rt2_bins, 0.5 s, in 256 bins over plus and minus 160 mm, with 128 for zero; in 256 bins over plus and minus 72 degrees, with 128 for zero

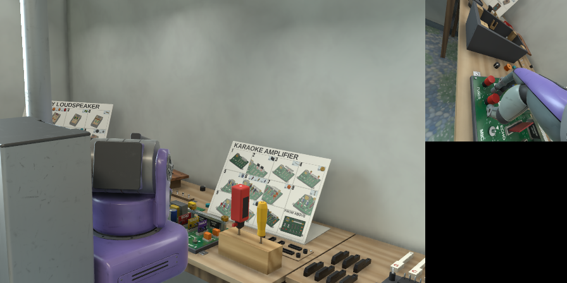R 481 413 52, -1 -3 -100, 63 78 -2, 27, tips 15 26 122, 23 68 123, 7 68 123, -9 31 78, -18 32 70. Base. Camera -525 -779 646, 72 67 -21, 68 -73 3

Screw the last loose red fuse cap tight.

0 128 128 129 129 127 219 182 128 128 128 128 129 128 128 128 128 128 128 128 128 128 128 128 128 128
